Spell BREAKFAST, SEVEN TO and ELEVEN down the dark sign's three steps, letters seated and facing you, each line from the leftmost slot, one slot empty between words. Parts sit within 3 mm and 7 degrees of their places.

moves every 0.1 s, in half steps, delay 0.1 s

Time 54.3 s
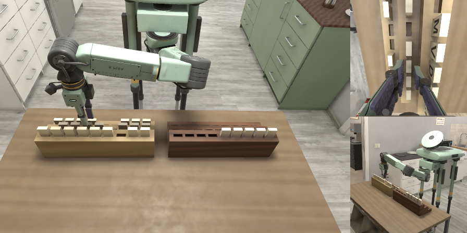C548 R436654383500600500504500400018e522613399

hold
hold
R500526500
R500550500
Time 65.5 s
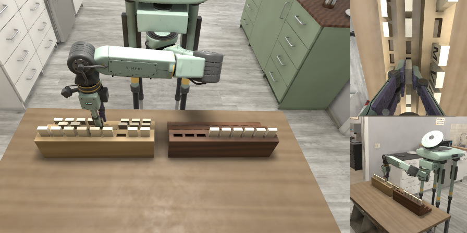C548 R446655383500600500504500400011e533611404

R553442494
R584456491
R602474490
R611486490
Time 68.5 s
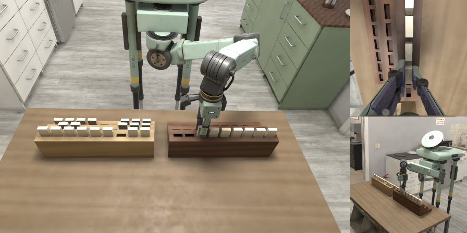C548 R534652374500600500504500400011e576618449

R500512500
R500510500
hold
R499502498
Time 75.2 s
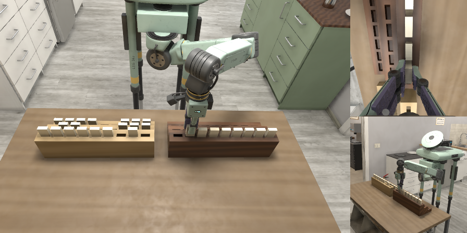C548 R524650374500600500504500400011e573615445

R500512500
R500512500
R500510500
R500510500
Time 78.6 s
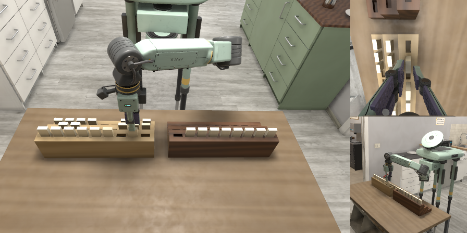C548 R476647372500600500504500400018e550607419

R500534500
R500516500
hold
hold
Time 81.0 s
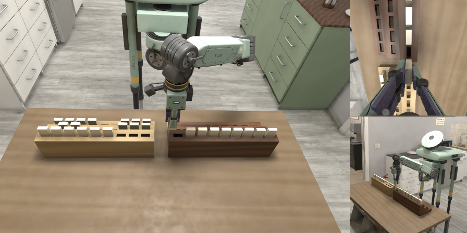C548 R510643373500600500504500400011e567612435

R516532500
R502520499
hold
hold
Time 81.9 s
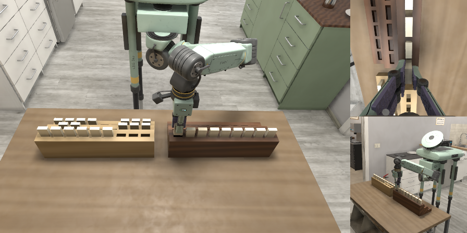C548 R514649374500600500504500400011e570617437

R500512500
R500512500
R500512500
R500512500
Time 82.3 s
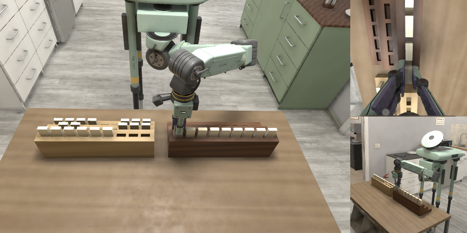C548 R514652374500600500504500400011e571618438

R500512500
R500512500
R500508500
hold
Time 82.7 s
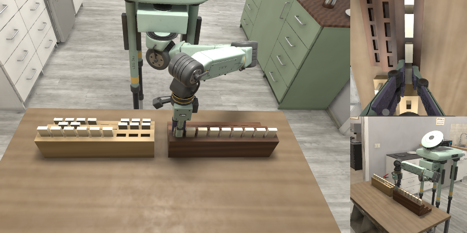C548 R514654374500600500504500400011e572619438

hold
R500502500500500500510
R500502500500500500507
hold
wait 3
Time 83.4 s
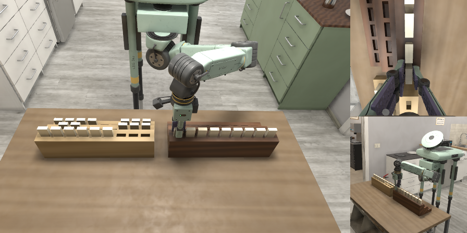C548 R514654374500600500504500400018e572620438

R500494500
R500478500
R493456499
R472436499
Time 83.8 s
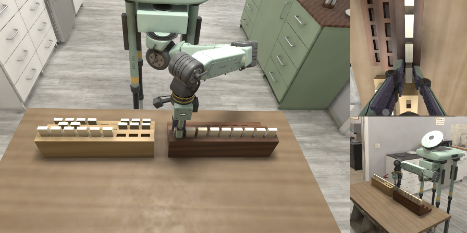C548 R514653374500600500504500400018e571619438

R449430498
R420446496e451450465
R401470495
R392488495
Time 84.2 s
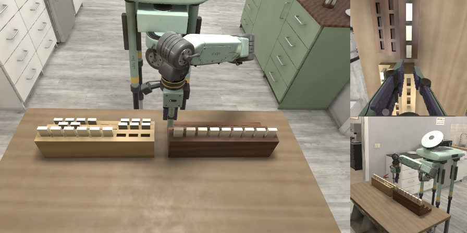C548 R503639373500600500504500400018e564610432

R388494495
R389498497
R388498495e432496437
R390498494e428508435
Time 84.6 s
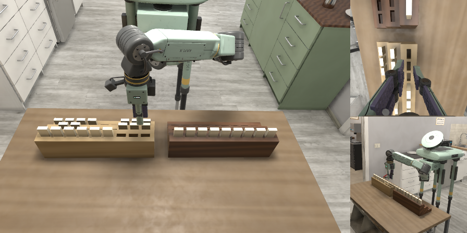C548 R480637372501600500504500400018e550603421

R385498494e420500441
R386498496
R391496496e412504452
R390498494e407518451
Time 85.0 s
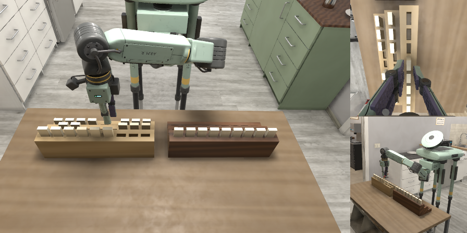C548 R456637371501600500504500400018e533603409

R390506494
R400518496
R416530496
R451536497
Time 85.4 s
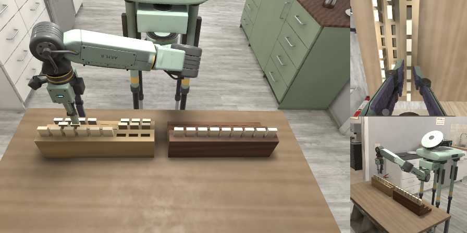C548 R433638370501600501504501400018e513605400

R483534498
R499520498
hold
hold
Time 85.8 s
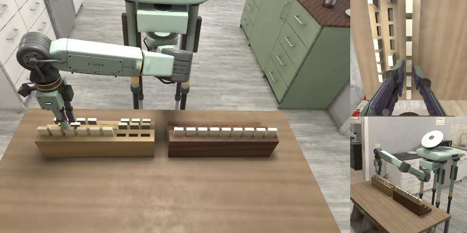C548 R426644370501600500504500400018e508607398

hold
hold
R500504500
R502524499
R502546499
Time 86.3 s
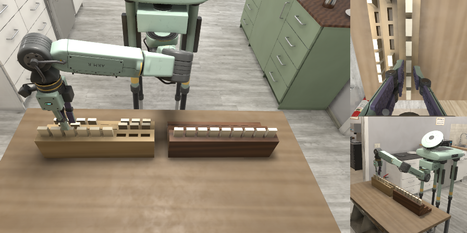C548 R426645370500600500504500400018e508607398

R502546499
R500532500
R501516502
hold
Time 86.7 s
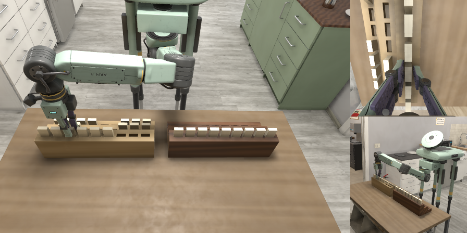C548 R426653370500600500504500400018e510611397

hold
R500500500500500500482
hold
hold
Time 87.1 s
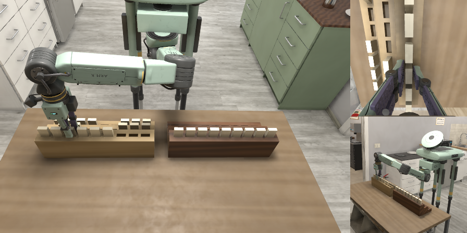C548 R426654370500600500504500400016e511611396

hold
hold
hold
R500496500
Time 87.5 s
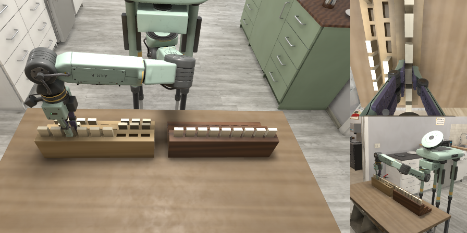C548 R426654370500600500504500400011e511611396

R500482500
R500466500
R500450500
R502440499
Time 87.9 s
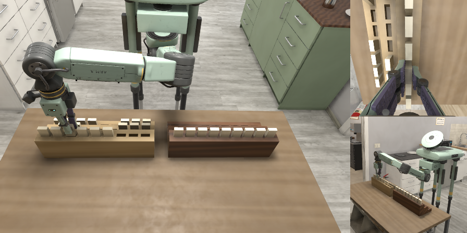C548 R427649370500600500504500400011e510610397

R513430502
R530426504
R563442507
R593470511
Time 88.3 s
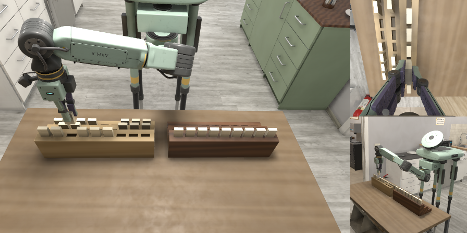C548 R431634370500600500504500400011e510604400

R609494511
R611506512
R610512513
R612514514
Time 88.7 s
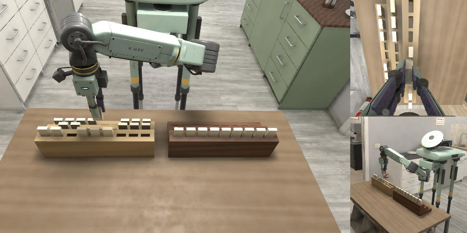C548 R454633373500600499504499400011e528604406

R614514513
R611514512
R610514513
R611514512e577518563
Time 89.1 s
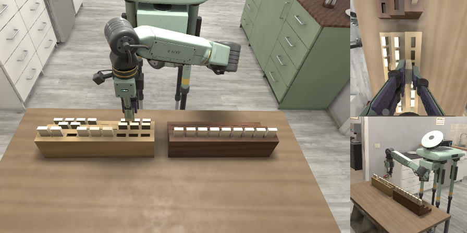C548 R477636376500600499504499400011e548609415

R611512512e571504575
R610512513e564508575
R612512514e559502584
R611512512e550506580
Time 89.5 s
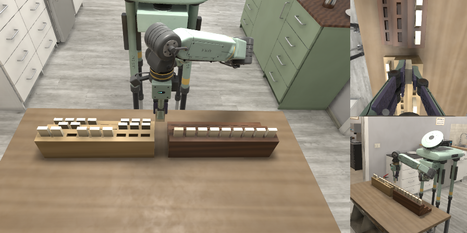C548 R501638379500600500504500400011e564612430

R610512513e541502580
R610514513e537502580
R610512513e532512567
R612512514e527508570
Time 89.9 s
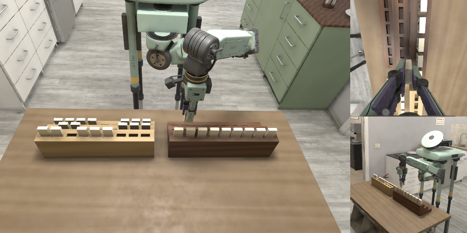C548 R525641381500600500504500400011e573613447

R610512513e518498570
R607512512e516506558
R610512513e512504555
R611512512e505494552
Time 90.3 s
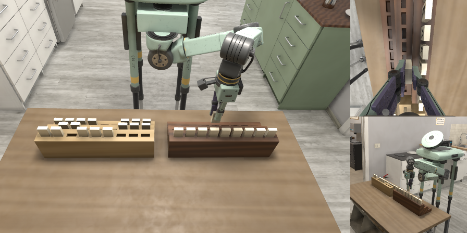C548 R548644384500600500504500400011e578615462

R611510512e505500543
R610512513
R611516512
R606518511e503504521
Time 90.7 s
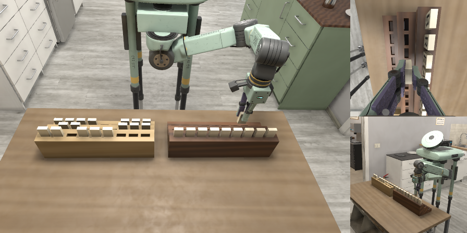C548 R573646387500600500504500400011e580616471

R600528512e498494522
R585540510e502506517
R550542504
R521538500
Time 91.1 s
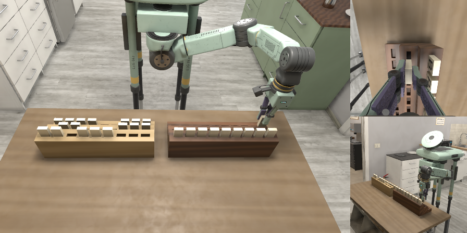C548 R592653390500600500504500400011e581618475

R502522499
hold
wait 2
R499502498
R499506498
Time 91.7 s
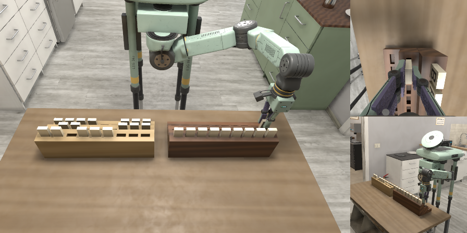C548 R593657390500600500504500400011e582620476

R499510498
R500512500
R500512500
R500512500
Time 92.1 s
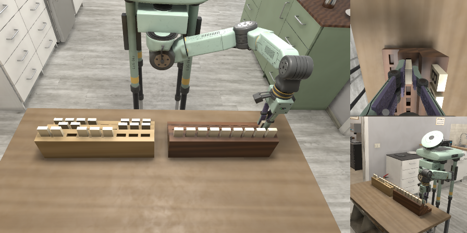C548 R593659389500600500504500400011e582621476

R500512500
R500512500
R500510500
R500510500
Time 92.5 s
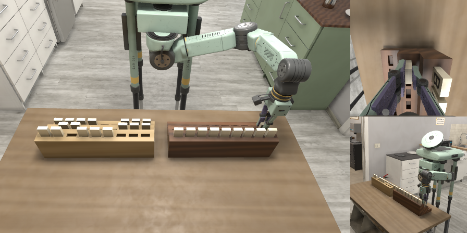C548 R593662389500600500504500400011e582622476

R500510500
hold
hold
R500502500501500502510
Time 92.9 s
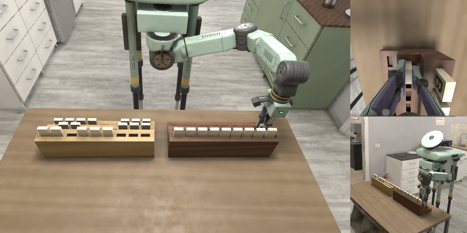C548 R593663389500600500504500400011e583623477

R500502500501500502507
R500500500500500500500
hold
R500496500
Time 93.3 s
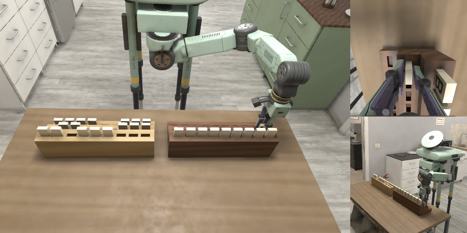C548 R593663389500600500504500400018e583623477

R500480500
R497458499
R482434501
R462424502
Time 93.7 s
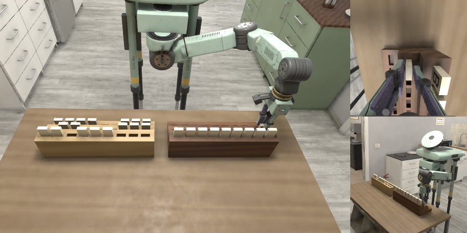C548 R593659389500600500504500400018e582621476

R432438501
R405466502
R393492504
R387502505
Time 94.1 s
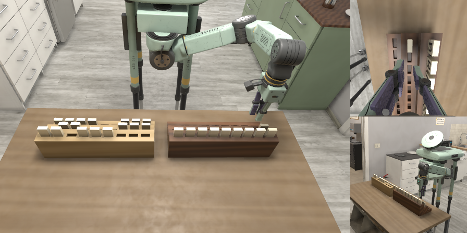C548 R580647390500600500504500400018e579614475

R387506505e500498491
R386506503
R386508503e499500473
R386508503e498498467
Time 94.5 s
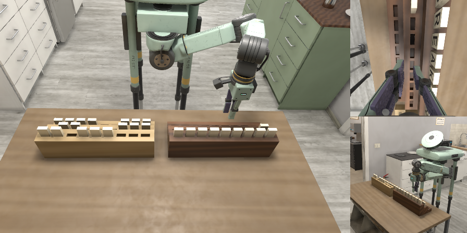C548 R556647391501600500504500400018e578612474

R387508505e497502456
R387508505e495502448
R388508504e489500442
R386506503
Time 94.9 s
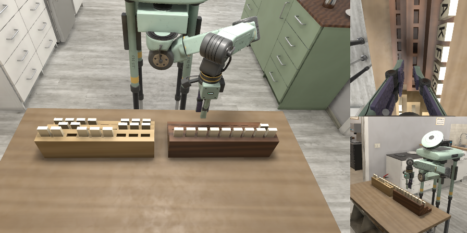C548 R532649392501600500504500400018e577612465

R386506503
R386506503e472486428
R388508504e471498418
R390508503e466506409
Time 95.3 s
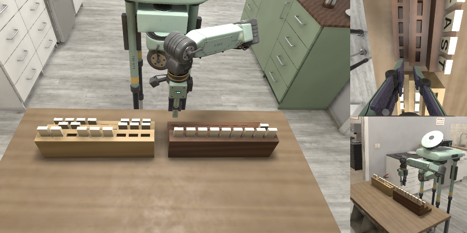C548 R507650393501600500504500400018e572608452

R388506504e456504408
R388506504e448508405
R387506502e438504406
R387506502e429508407
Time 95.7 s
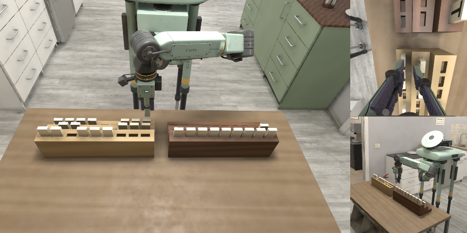C548 R484651393501600500504500400018e563608432

R386506503e420508412
R388508504e415502423
R388508504e409510425
R388510504e405508434
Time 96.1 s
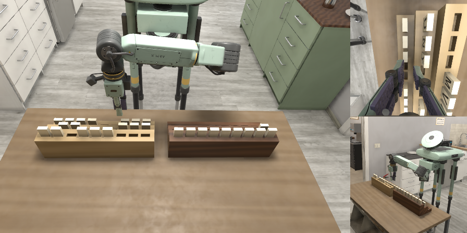C548 R460653394501600500504500400018e546609413

R399524503e414504451
R415536503e426518456
R445542500e451540461
R478538498e484542475
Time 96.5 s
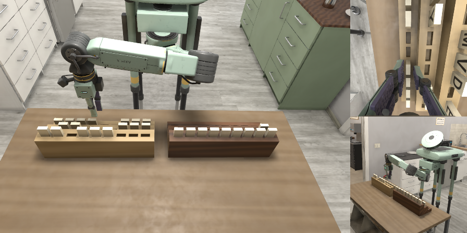C548 R438657395501600500504500400018e526611401

R497522499
hold
hold
hold
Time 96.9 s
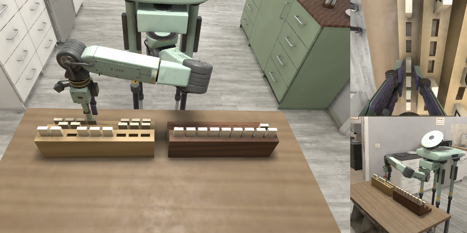C548 R435662395500600500504500400018e524616398

hold
hold
R500526500
R503550501
R503550501
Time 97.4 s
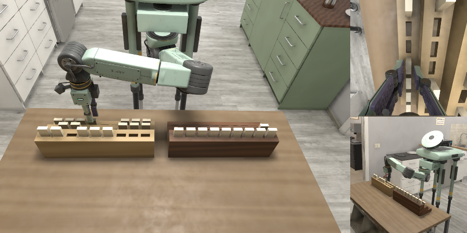C548 R435666395500600500504500400018e524617398

R500534500
R500516500
hold
R500500500
